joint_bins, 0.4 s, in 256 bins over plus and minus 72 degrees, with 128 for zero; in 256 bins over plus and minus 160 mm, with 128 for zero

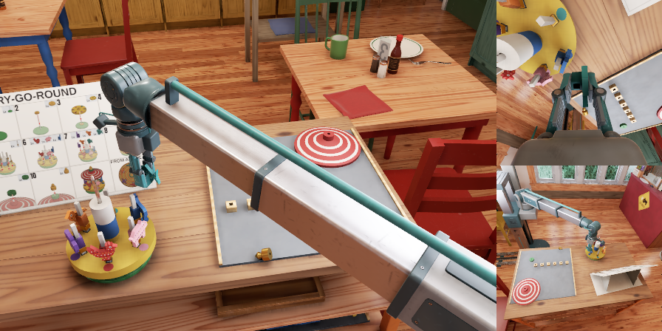R joints 50 98 226 226 0 -97 -16, 630 -693 1025, 0 0 -100, -56 -83 0, 24. Torso joints 643. Base. Camera 526 73 1649, -13 -77 -63, -98 18 -1

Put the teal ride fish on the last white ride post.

124 129 148 148 128 127 92 37 128 128 128 128
